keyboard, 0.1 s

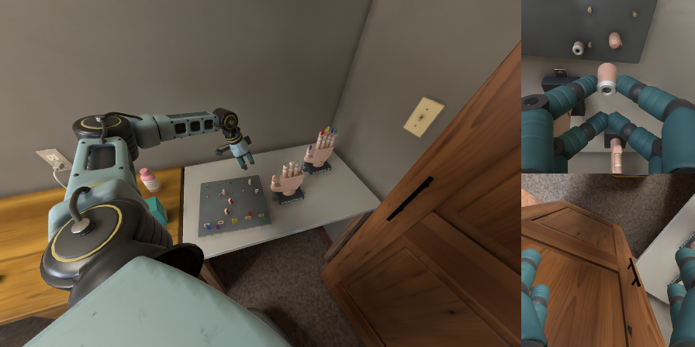R 365 48 67, 0 100 0, -78 0 63, 112, tips 19 -66 131, 19 66 131, -19 66 131, -19 -66 131. L -52 494 545, 30 95 9, -28 0 96, 12, tips 19 13 130, 19 -15 131, -19 -6 128, -19 6 127. Base. Head 39 46. Camera 652, 0 72 70, 100 0 0

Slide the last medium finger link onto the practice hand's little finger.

L> d19 r13 s3 x12
